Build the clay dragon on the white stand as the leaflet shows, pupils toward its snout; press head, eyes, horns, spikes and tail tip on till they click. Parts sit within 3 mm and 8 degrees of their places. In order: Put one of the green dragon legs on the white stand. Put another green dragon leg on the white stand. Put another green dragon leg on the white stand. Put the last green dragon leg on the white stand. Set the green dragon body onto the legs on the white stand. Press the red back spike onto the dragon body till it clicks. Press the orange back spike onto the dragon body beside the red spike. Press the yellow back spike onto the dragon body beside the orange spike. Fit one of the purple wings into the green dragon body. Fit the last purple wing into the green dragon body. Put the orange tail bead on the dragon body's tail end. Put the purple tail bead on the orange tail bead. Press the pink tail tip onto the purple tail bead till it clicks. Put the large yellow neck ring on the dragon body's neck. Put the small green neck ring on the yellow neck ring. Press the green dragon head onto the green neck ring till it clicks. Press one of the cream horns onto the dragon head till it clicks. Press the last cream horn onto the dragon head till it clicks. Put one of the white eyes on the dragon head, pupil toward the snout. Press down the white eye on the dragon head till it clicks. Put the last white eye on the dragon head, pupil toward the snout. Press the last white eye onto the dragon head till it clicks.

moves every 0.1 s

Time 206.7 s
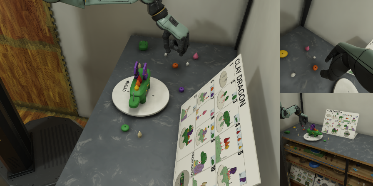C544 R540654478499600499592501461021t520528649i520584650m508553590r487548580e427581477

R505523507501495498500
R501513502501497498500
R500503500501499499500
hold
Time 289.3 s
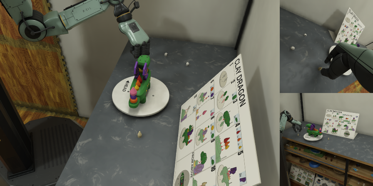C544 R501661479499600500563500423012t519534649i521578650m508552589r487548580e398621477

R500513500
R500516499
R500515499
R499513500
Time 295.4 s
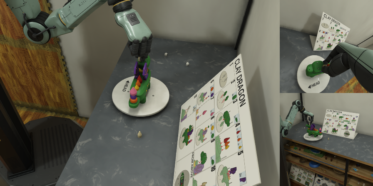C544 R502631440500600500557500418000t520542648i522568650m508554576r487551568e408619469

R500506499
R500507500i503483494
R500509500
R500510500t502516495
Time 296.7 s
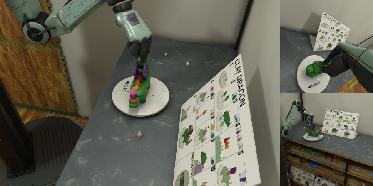C544 R502632439500600500557500418000t519542649i522567650m508554576r487551568e408619469

Rt501509497i501492497
Rt499500500i500499500
Rt500499500i500501500
hold
Rt500499500i500501500
hold
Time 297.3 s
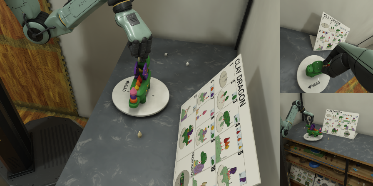C544 R502632439500600500557500418003t519540649i522569651m508554576r487551568e408619469

Rt500495500i499505500m500500501r500500501
Rt501493500i499510499m500501504r500498505
Ri499508499m500498508r500499506
Rt500499500i499504500m500496507r500499507
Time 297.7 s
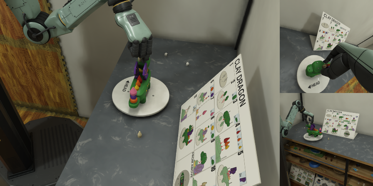C544 R502632439500600500557500418013t520533649i521577650m509553582r487550573e408619469

Rt500502500m499499507r500499506
Ri500499500m499500505r500499505
Rm500500503r500499503
Rm500500502
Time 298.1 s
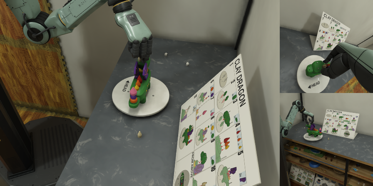C544 R502632439500600500557500418010t520535649i521577650m508552588r487549579e408619469

hold
Rm500501501
hold
R500494498500498500500t500499500i500501500
R500484493500495500500
R500482483500489500500t500499500
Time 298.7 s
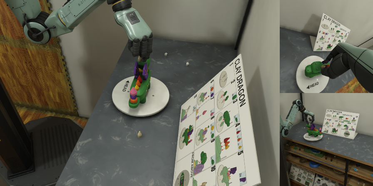C544 R502628438500600500560500420011t520535649i521578650m508553589r487548579e409619468

R500489471500481500500
R500497465500475500500
R500502465501470500500
R499504465501468500500
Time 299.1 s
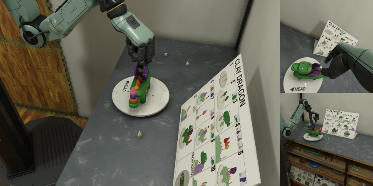C544 R502626424499600500585501447012t519534649i521578650m508553589r487548579e409618460

R499506462500468499500
R500507460500469499500
R500509460500469500500
R500510461500469500500
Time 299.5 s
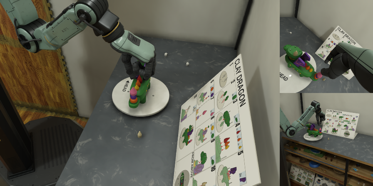C544 R501629407499600500600501493012t519534649i521578650m508553589r487548579e411615448

R500512465500468499500
R500514471500467499500
R499520473500471500500
R500529472500480500500
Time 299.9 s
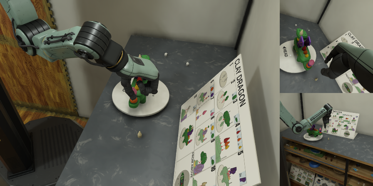C544 R501636393500600500592500540012t519534649i521578650m508553589r487548579e418607433

R500538475500487500500
R500545481500491500500
R500543488499494500500
R499534495499496500500
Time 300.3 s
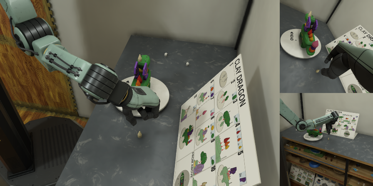C544 R501655384499600501584500555012t519534649i521578650m508553589r487548579e420603426

R499522499499497499500
R500510500
hold
hold
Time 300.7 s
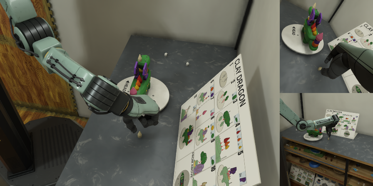C544 R501660384500600500582500557012t519534649i521578650m508553589r487548579e421602425

hold
R500507501
R500513500
R500516500
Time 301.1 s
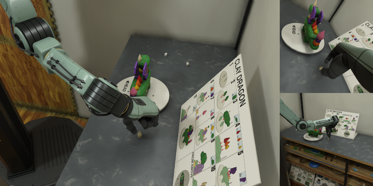C544 R501663384500600500582500557012t519534649i521578650m508553589r487548579e421602425

R500515500
R500513501
R500510500
R500507500
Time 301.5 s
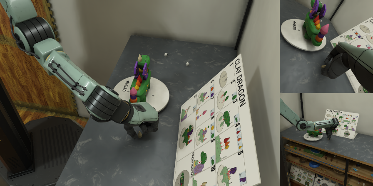C544 R501669384500600500582500557012t519534649i521578650m508553589r487548579e421602425

R500504500
R500502500
hold
hold
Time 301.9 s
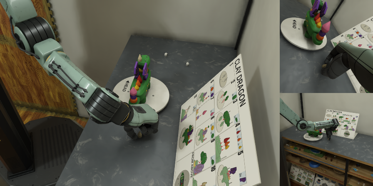C544 R501671384500600500582500557012t519534649i521578650m508553589r487548579e421602425

hold
Rt500504500i500497500
Rt500506500i500495500
Rt500506500
Rt500505500i501495500
Rt500505500i501495500
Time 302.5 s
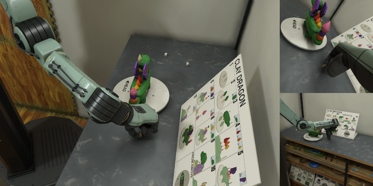C544 R501671384500600500582500557003t520541649i521573650m508553589r487548579e421602425

Rt500505500i501495500
Rt500502499i500498499
Rt501506498i501494498m500500498r500500499
Rt501511496i502489496m500500496r500500496
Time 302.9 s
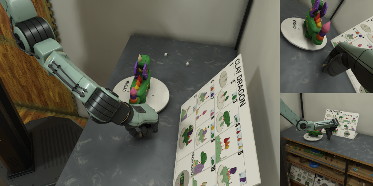C544 R501671384500600500582500557000t520543649i522571650m508553589r487548579e421602425

Rt501513496i502488496
R500498500i502488496m500500496r500500496
R500495500m500500496r500500497
R500488500m500500496r500500497
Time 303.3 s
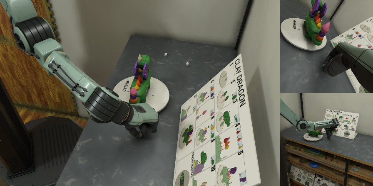C544 R501670384500600500582500557000t520544649i522570650m508553583r487548574e421602425

R500479500i501488496m500500496r500501497
R500469501
R500459503m500500496r500501497
R501453506500500501500
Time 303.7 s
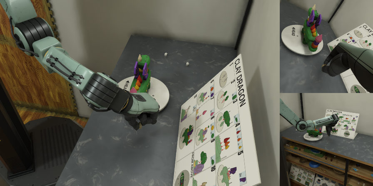C544 R501656384501600499582500557000t520544649i521570650m508553579r487550570e420603426

R501452510m500501497r500501498
R502455517
R503458524501499500500r500502499
R504464532501498500500
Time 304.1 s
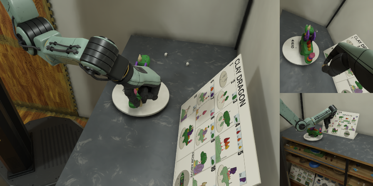C544 R502636391501600499582500557000t520544649i521570650m508554576r487551568e421603428

R504471539501497501500
R504479545501497501500
R505486547501497501500
R505491549501497500500
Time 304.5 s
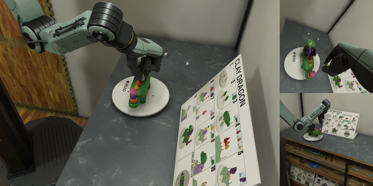C544 R504626410500600499580501560000t520544649i521570650m508554576r487552568e423606436

R505493549501497500500
R505496548
R505501547501498500500
R504507539501497500500
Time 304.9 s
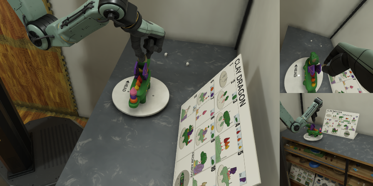C544 R507624432500600499578500563000t520544649i521570650m508554576r487552568e422610446

R502513525
R501512512
R500506504
R500501500500500500500
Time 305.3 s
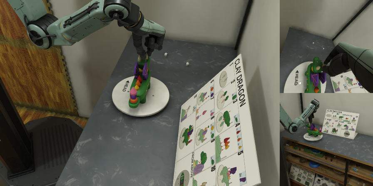C544 R507629439500600500577500564000t520544649i521570650m508554576r487552568e420612450

hold
hold
R500500499500499500500
R500500498
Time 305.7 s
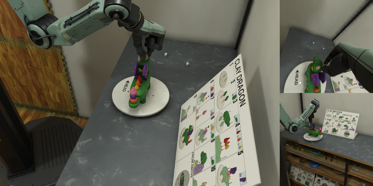C544 R507629439500600500576501565000t520544649i521570650m508554576r487552568e421612450

hold
R500501499
R500503500
R500505500
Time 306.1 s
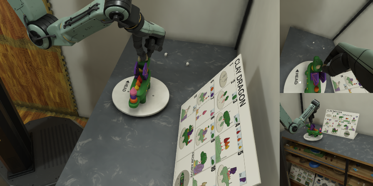C544 R507630438500600500576501565000t520544649i521570650m508554576r487552568e420612450

R500505500
R500504500
hold
hold
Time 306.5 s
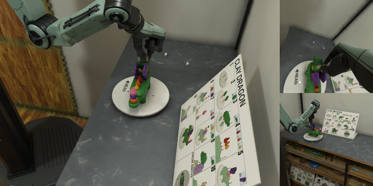C544 R508630438500600500576500565000t519544649i521570650m508554576r487552568e420612450

R500501501
R499498501
R499496500
R500494500
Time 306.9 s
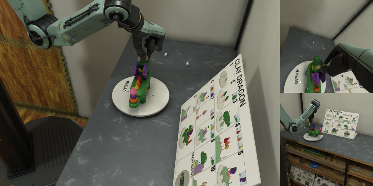C544 R507629438500600500576501565000t520544649i521570650m508554576r487552568e420612450

hold
hold
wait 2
R500501500501499499500
R500502500
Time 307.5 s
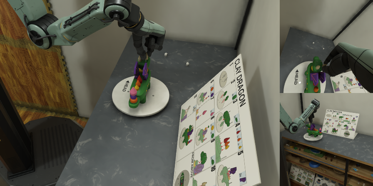C544 R508629438500600500576500565000t520544649i521570650m508554576r487552568e421612449

R500503500
R500505500
R500505500
R500504500
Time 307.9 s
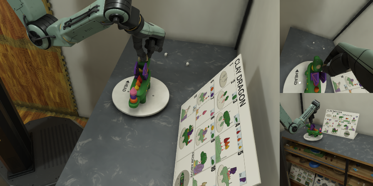C544 R508630438501600500576499566000t520544649i521570650m508554576r487552568e420612449

hold
hold
R500500501
R500498501
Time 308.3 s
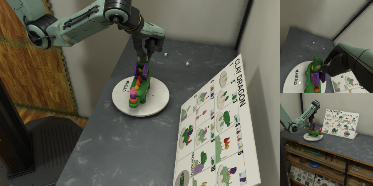C544 R508630438501600500576499565000t520544649i521570650m508554576r487552568e420612449

R500496500
R500494500
R500495500
hold
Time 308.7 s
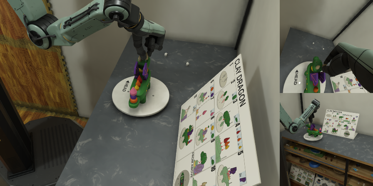C544 R508628438501600500576499565000t520544649i521570650m508554576r487552568e421612449

hold
hold
R499501500
R499503500500500499500
R499504501
